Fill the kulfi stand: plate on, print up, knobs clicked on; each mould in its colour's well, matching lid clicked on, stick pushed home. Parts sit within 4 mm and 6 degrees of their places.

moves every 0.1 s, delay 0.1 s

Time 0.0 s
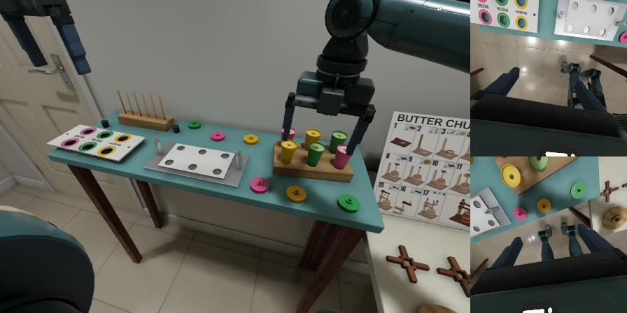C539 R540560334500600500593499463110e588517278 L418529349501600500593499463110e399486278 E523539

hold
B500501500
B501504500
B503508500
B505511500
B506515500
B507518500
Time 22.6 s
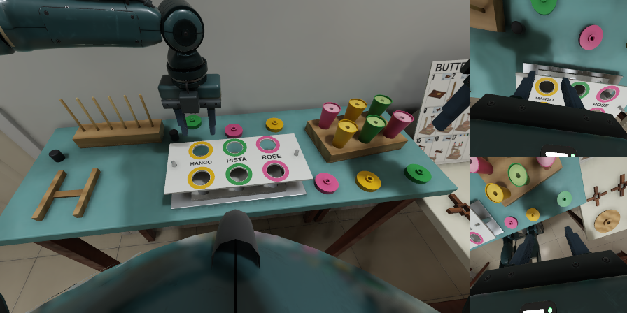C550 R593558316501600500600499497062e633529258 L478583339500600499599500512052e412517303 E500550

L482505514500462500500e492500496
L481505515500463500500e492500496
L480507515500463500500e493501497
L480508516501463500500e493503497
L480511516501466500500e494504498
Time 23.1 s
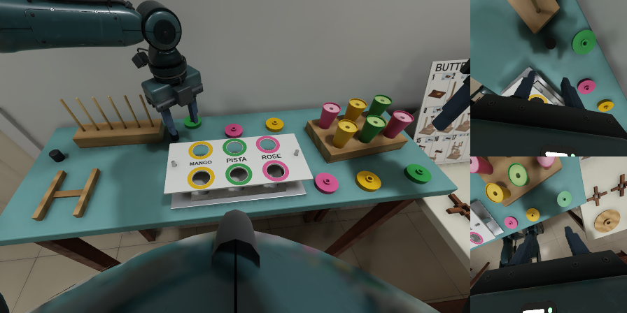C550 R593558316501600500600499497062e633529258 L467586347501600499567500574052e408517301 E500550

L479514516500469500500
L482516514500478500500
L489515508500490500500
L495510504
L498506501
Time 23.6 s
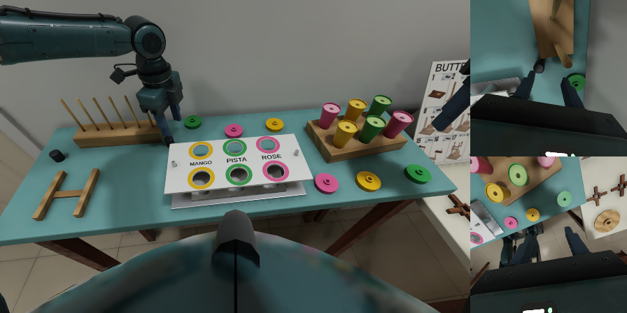C550 R593558316501600500600499497062e633529258 L457593354501600500526500597052e405521301 E500550

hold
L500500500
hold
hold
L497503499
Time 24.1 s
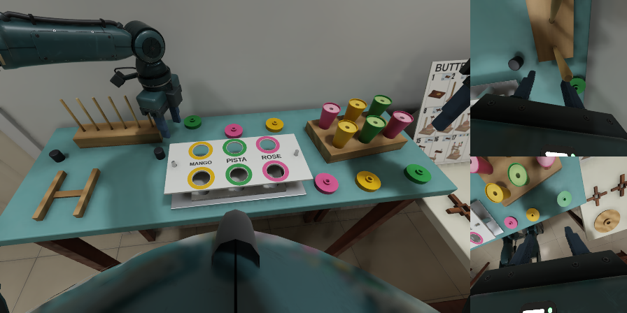C550 R593558316501600500600499497062e633529258 L457595354501600500526500597052e405522301 E500550

L493508498500500501500
L494513499
L498515500
L500514500
L500510500
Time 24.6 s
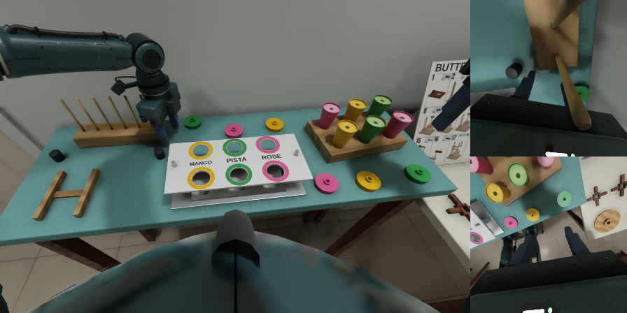C550 R593558316501600500600499497062e633529258 L455601354500600500526500597052e404524301 E500550

L500505500
hold
hold
L500490500
L500480499e500488498
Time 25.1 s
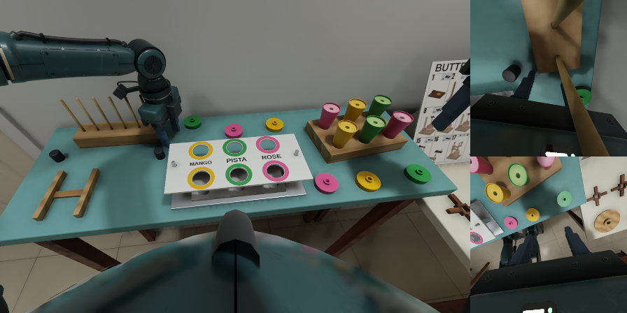C550 R593558316501600500600499497062e633529258 L455602354500600500526500597052e405525301 E500550

L499468497e498482495
R500500500 L498462494e494481492
L495468483
L493482472
L491503469
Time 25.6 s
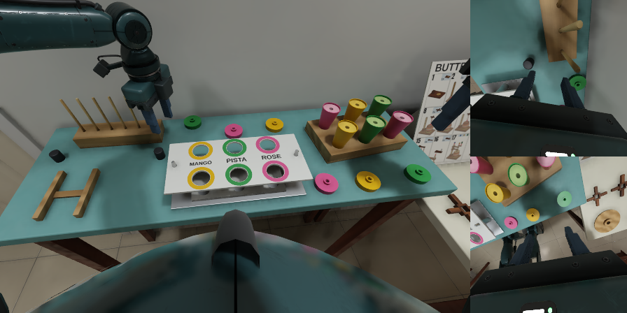C550 R593558316501600500600499497062e632529258 L453586348500600500526500597052e401517297 E500550

L492520472
L495524483
L498517493
L500509498
hold
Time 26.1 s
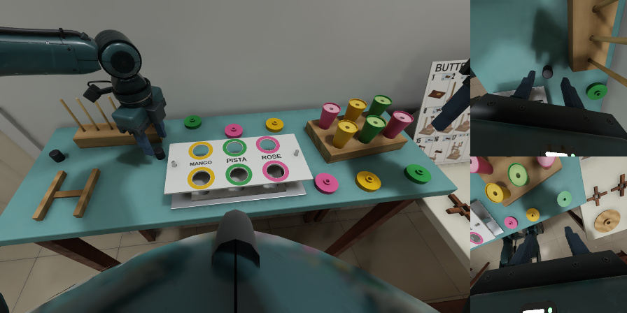C550 R593558316501600500600499497062e633529258 L451594338500600500526500597052e393519292 E500550

L500501500
hold
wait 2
L500505500
L500511500e502502502
L500515499499500500500e503503503
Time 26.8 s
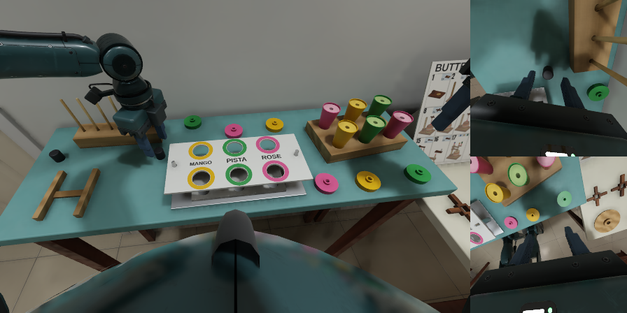C550 R593558316501600500600499497062e633529258 L451595338500600500526500597052e393520292 E500550

L500516500
L500514500
L500509500
hold
hold
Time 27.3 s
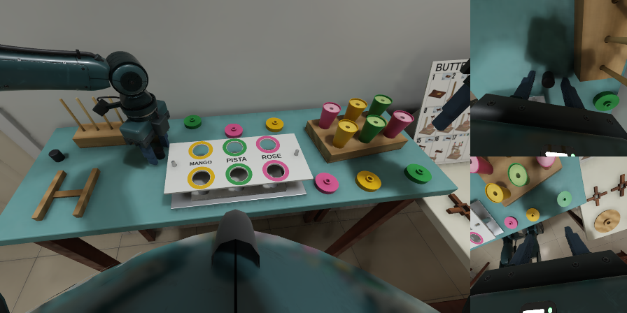C550 R593558316501600500600499497062e633529258 L451602338500600499526501597052e395522294 E500550

L500500500
hold
L500500500500500500460
L500500500500500500460
L500500500500500500460
L500500500500500500460
L500500500500500500466
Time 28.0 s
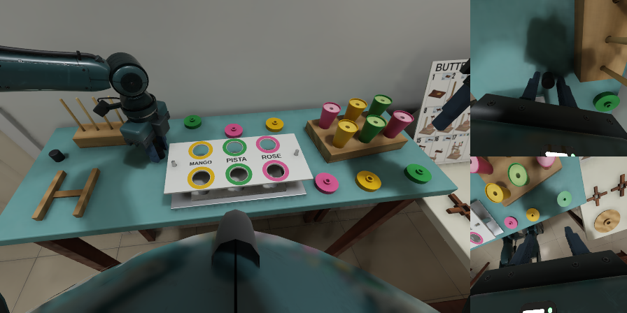C550 R593558316501600500600499497062e632529258 L451603338500600499526501597030e395523294 E500550

hold
L500498500500501500500
L500491500500502500500
L502481500500504500500
L506468499500509500500
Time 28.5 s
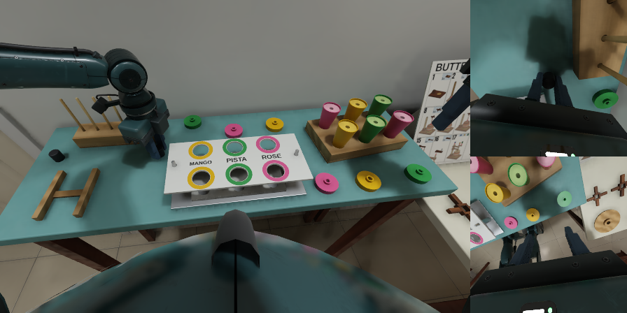C550 R593558316501600500600499497062e633529258 L451600338500600499528501596023e394522294 E500550

L513457498500513500500
L522456497500515500500e511479502
L529461496500517500500e519479507
L536467495500518500500
L541473494500519500500
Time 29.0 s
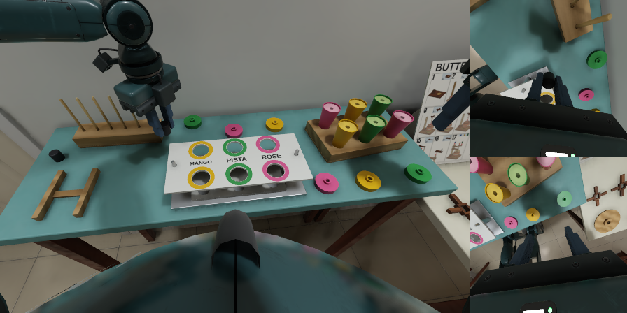C550 R593558316501600500600499497062e632529258 L462578337500600500553501585023e399513294 E500550

L545479493500520500500
L547484493500520500500
L548488493500520500500e538492514
L549492493500519500500e540493512
L550495493500519499500e541497511
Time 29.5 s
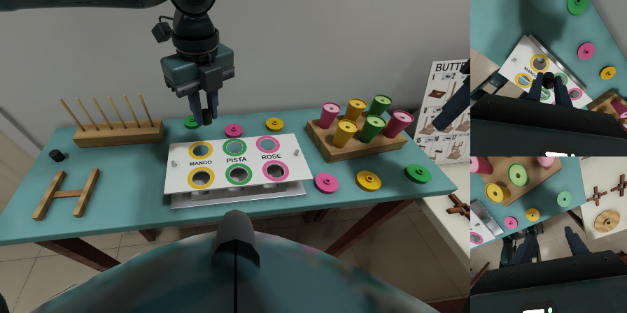C550 R593558316501600500600499497062e632529258 L488568333499600500581501559023e417507302 E500550

L549499493500519499500
L549502493500519500500
L549505493501518500500
L550509493501516499500
L547513494500514499500e544509501
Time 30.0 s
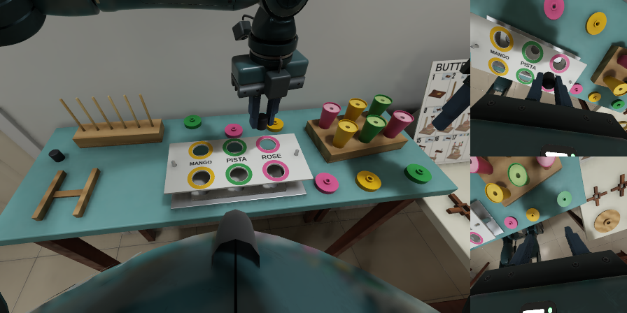C550 R593558316501600500600499497062e632529258 L516569329499600500596501527023e441508308 E500550

L541518494500511500500
L534522495500506500500
L521520497
L509514499501501499500
L502507500
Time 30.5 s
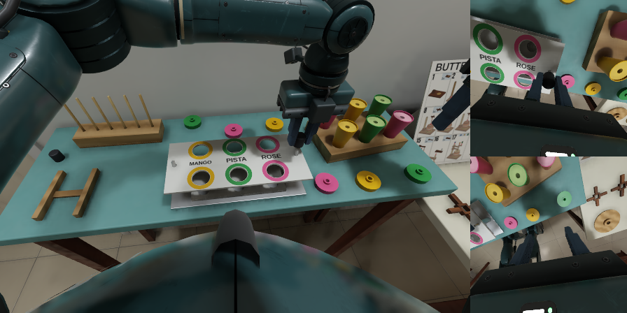C550 R593558316501600500600499497062e632529258 L534579327499600500599501513023e461515308 E500550

L501503500500500500500
L500501500
hold
hold
hold
L500502499
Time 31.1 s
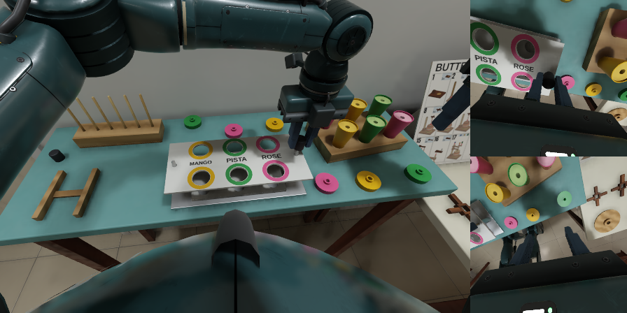C550 R593558316501600500600499497062e633529258 L534580327499600500599500513023e461516308 E500550

L501504498
L500508498
L500511499
L500513500
L500514499
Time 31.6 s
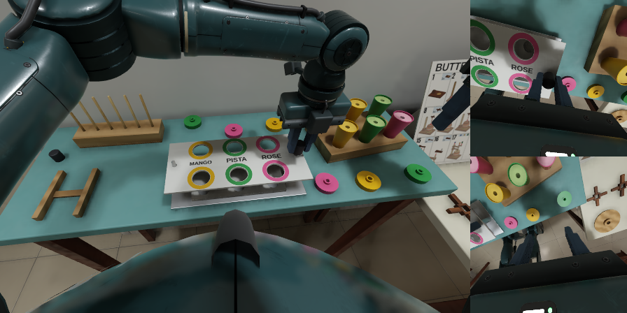C550 R593558316501600500600499497062e633529258 L534584326499600500599501513023e461518309 E500550

L500512499
L500511499
L500512499
L500511499
L500507499
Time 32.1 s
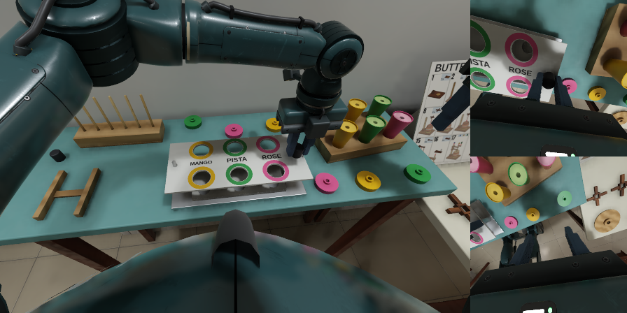C550 R593558316501600500600499497062e633529258 L534586327500600501599500513023e462520310 E500550

L500503499
L500502499e501497499
hold
hold
hold
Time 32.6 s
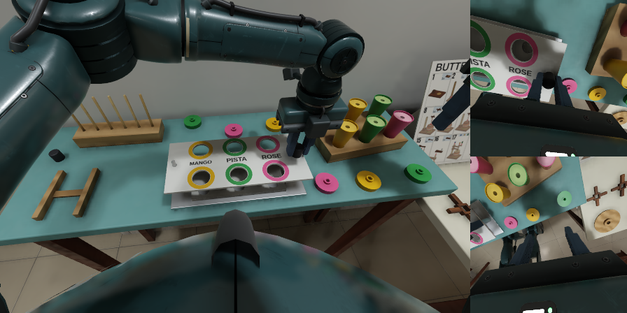C550 R593558316501600500600499497062e633529258 L534586326500600500599500513023e462519309 E500550

L500500499
L500499499
L500498499
hold
hold
L500498499500500500523
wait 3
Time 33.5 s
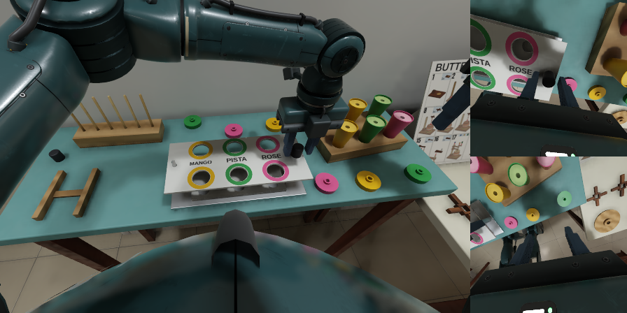C550 R593558316501600500600499497062e633529258 L534586326500600500599500513043e461518309 E500550

hold
hold
L500495500
L500485500
L494476500
L483470501
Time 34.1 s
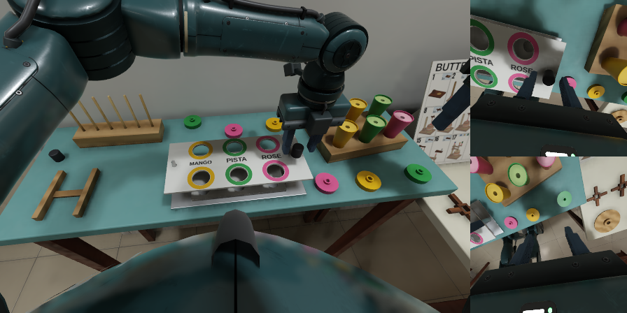C550 R593558316501600500600499497062e632529258 L534583326500600500599500513046e461517308 E500550

L469471503
L457480503e458485501
L450489503e451489499
L447494504e449494497
L445498504e449499495
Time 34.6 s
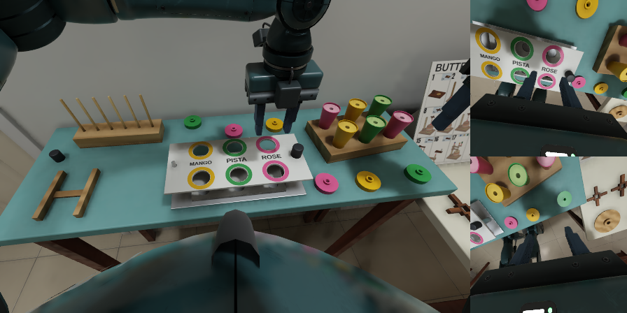C550 R593558316501600500600499497062e633529258 L516570327500600501599500513046e442509308 E500550

L445500504e450501492
L446502504e452503489
L446504504e454504486
L447505504e455506483
L447506504e457506480
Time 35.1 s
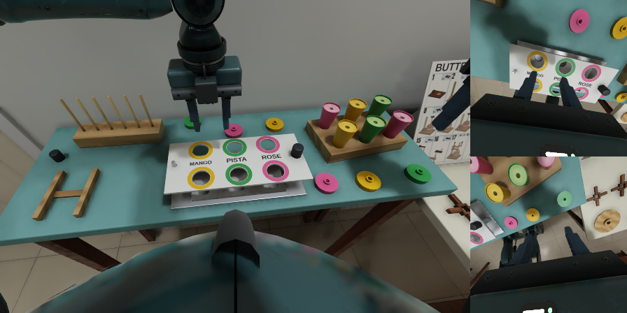C550 R593558316501600500600499497062e633529258 L485571329500600500599500513046e414510302 E500550

L447507503
L447507504
L447508504
L447508504
L447509503
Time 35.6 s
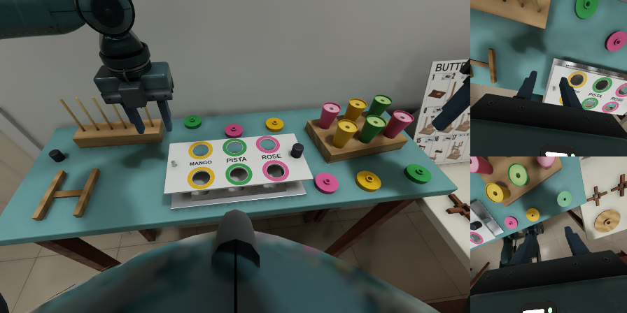C550 R593558316501600500600499497062e633529258 L455574331500600500599500513046e392516289 E500550

L447510504e474509472
L447511504
L448510504
L448512503
L447512504
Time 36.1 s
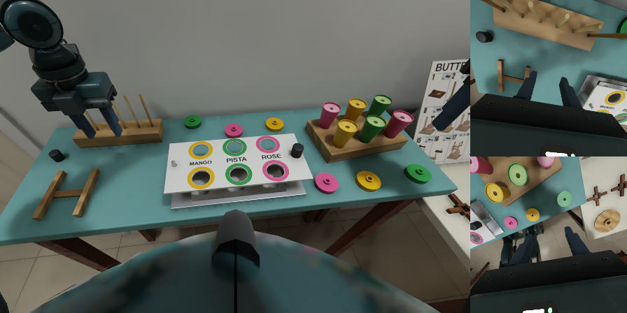C550 R593558316501600500600499497062e633529258 L425580332500600500599500513046e377523274 E500550

L447514504
L449515504e491507482
L451516504
L454516503
L464516502
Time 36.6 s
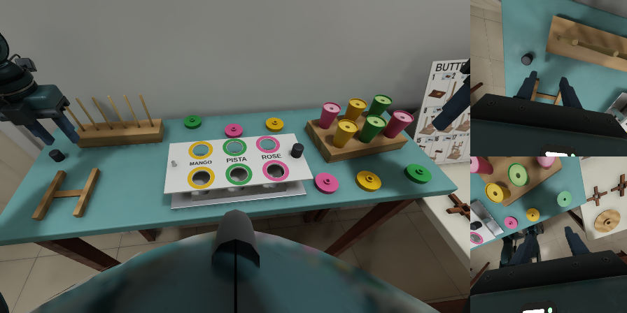C550 R593558316501600500600499497062e633529258 L396588334500600500599500513046e371528263 E500550

L477514502
L490510501
L497505501
hold
L500500500
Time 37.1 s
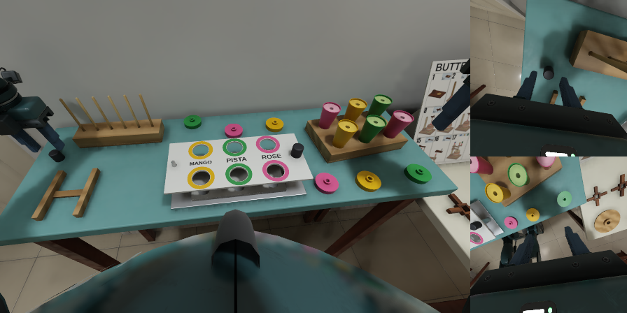C550 R593558316501600500600499497062e633529258 L385594334499600500599501513046e370531261 E500550

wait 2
L501505500
L501511500499499500500
L500515500
L500516500
L500513500
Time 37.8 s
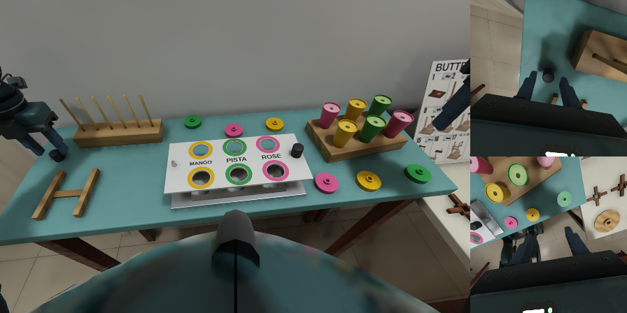C550 R593558316501600500600499497062e632529258 L385598334499600499599501514046e371532262 E500550

L500508500
L500504500
hold
hold
L500500500500500500460
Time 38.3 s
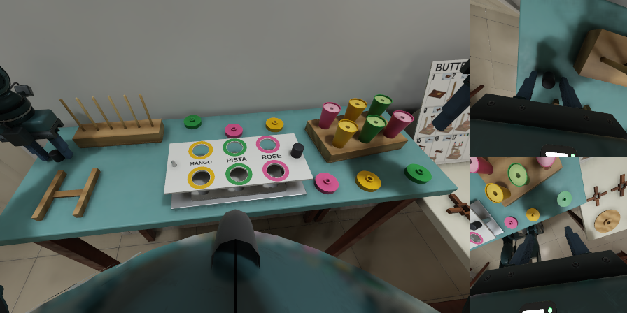C550 R593558316501600500600499497062e632529258 L385602334499600499599501514046e371533262 E500550

L500500500500500500460
L500500500500500500460
L500500500500500500467
hold
hold
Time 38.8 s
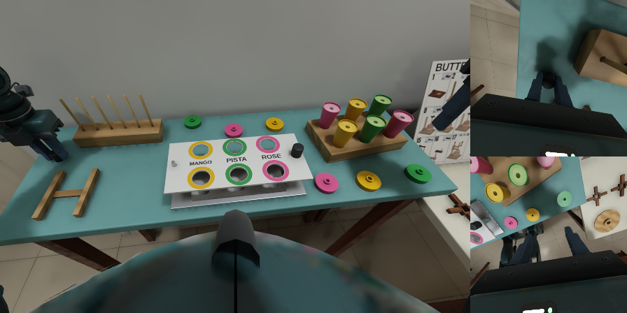C550 R593558316501600500600499497062e632529258 L385602334499600499599501514023e371533262 E500550

R499501501 L501499500
R493504507500499500500 L504491499
R485507514500496500500e496494513 L509481498
R475512523500493500500 L523476495
R467517531501490500500 L538474492e501491501
R464521534500488500500 L546477490e503488505
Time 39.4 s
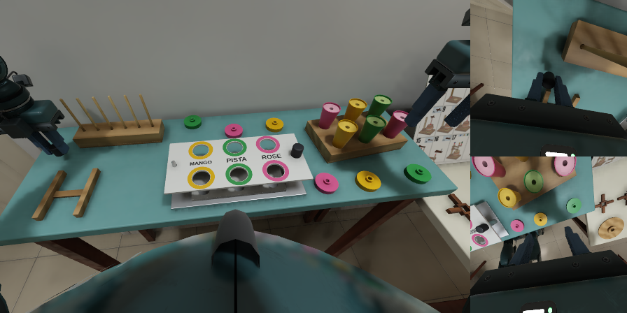C550 R584562324501600500600499505062e630527265 L393594333499600499599501514023e371531261 E500550

R464521533500487500500 L550479489
R466522531501489500500 L550482489
R471522527501491501500 L550485489
R480519519 L551486488
R490514510 L551487488
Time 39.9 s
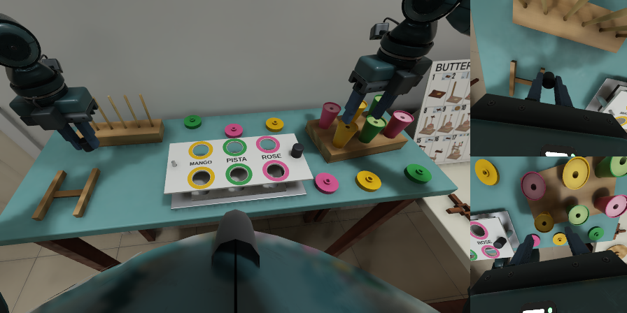C550 R566574340500600500597500525062e619527285 L421584327499600499599501514023e374526267 E500550

R496508504501500500500 L552488488e516487524
L552490489e520484526
L552492489e524485528
R500500500500500500500 L551494489e527486528
L550497489
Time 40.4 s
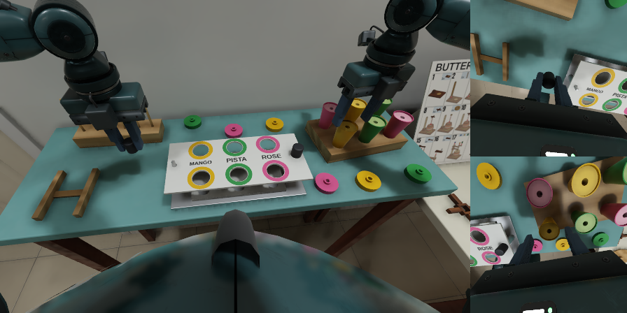C550 R564577342500600501597500525062e616528287 L450578321499600499599501514023e384518281 E500550

L545501490
L531506493
L516508496
L506505499
L502502500
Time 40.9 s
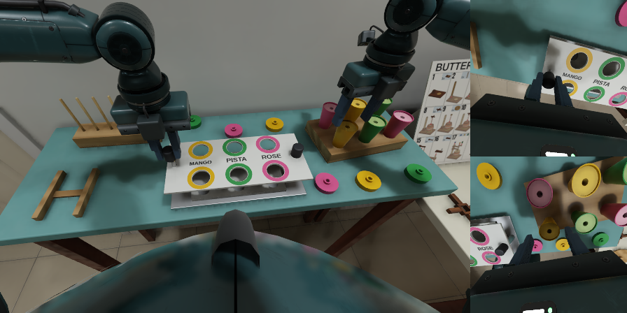C550 R564577342500600500597500525062e616528288 L467580317499600499599501514023e396515293 E500550

L500501500
hold
hold
hold
R501509499 L500502500
R502517499499499500500 L500505500
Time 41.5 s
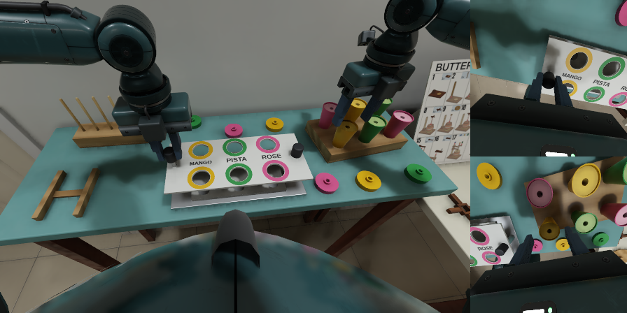C550 R564577342500600501597500525062e616528288 L467580317500600499599501514023e397516294 E500550

R502517500 L500509500
R500513501 L500511500
R500508500 L500513500
L500513500
L500511500
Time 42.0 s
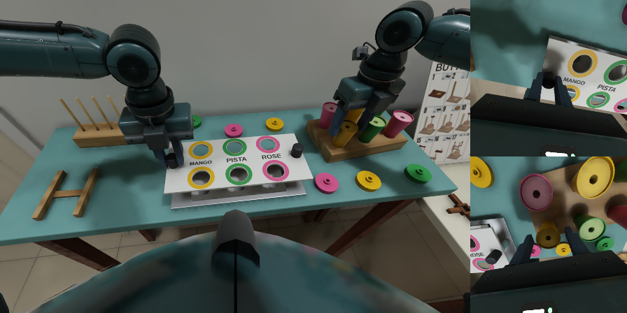C550 R565584341500600500597500526062e617531287 L467586317499600499599501514023e397518294 E500550

L500512500
L500513500
hold
L500508500
L500504500
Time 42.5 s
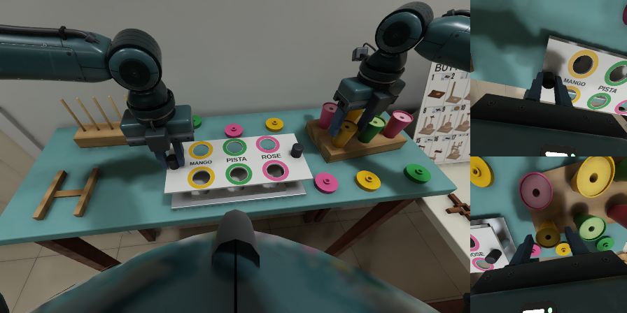C550 R565584342500600500597500526062e617532288 L467586318500600500599501514023e397519295 E500550

L500503500
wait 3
L500501500
L500499500
hold
hold
L500498500
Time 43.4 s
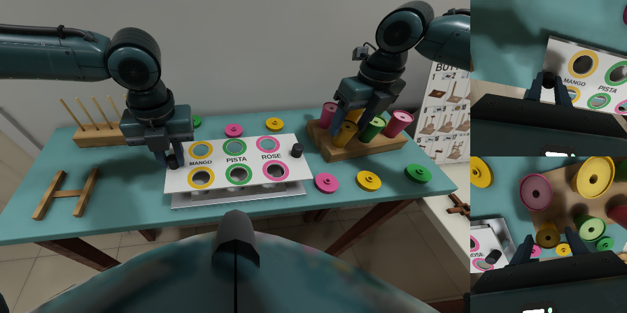C550 R565584341500600500597500526062e617531287 L467586318500600499599500514023e397519295 E500550

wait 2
R500500500500500500477 L500498500500500500540
L500498500500500500540
L500500499499500500540
L500501500
hold
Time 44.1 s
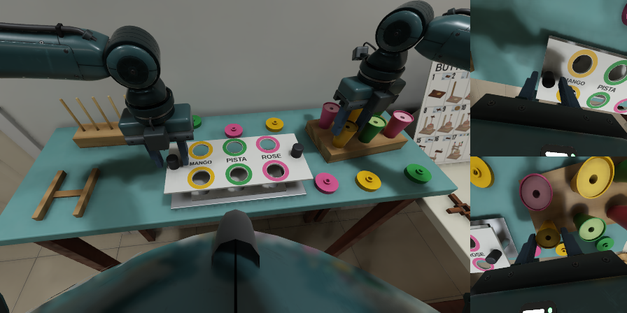C550 R565584342500600500597500526044e617531287 L468586318500600499599500514046e396519294 E500550

hold
R500500500500500500495
hold
R500495500e500494500 L500495500e501494499
R500487500 L500486500
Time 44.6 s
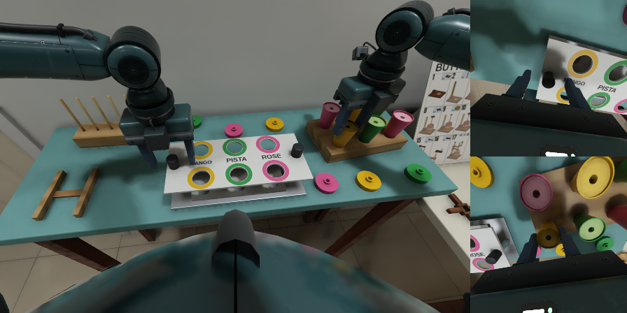C550 R565584342500600500597500526043e617531287 L468586318500600499599500514068e397519295 E500550

R498476500 L495478499
R496466498500501500500 L485473499
R488462495 L472472499
R475464490500501500500 L461474499
R463471486500502500500 L455478498500501501500
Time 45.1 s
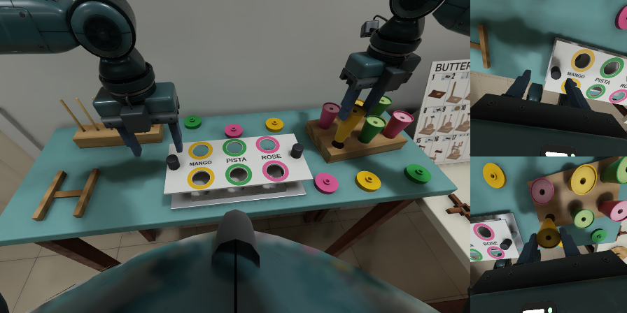C550 R562570341500600500597500525043e615526288 L461574317500600499599500514068e391515288 E500550

R457479484e481484515 L453481498e471503465
R455485483500502500500e478485516 L452483499e474505465
R454489482500502500500e476487517 L451483499e476509465
R452493482499502500500e473489518 L452484498501500500500e481510468
R452495482499502500500e471490518 L456486498
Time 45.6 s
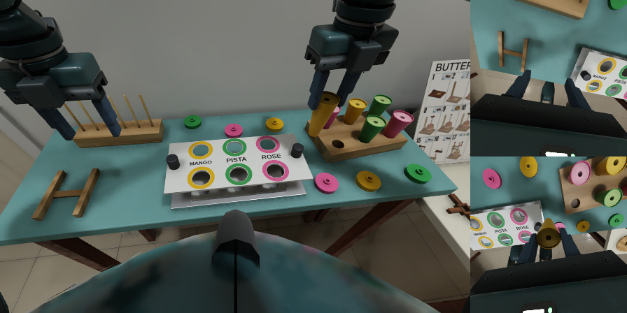C550 R540559331501600500598499521043e604518296 L435563316500600499599500513068e376517269 E500550

R452497482500502501500e469491517 L464489499500500501500
R453499482500502501500e467491515 L476493499
R453502482500502500500 L487496500
R452503482500502500500
R452504482500502501500
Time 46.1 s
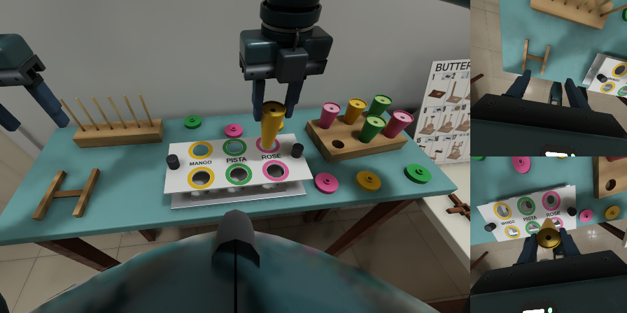C550 R513558321501600500598499517043e585512305 L418557315500600500599500513068e371521259 E500550

R453507482500502501500
R455510483
R459512485500501500500e461499505
R469513488e471499502
R482512493
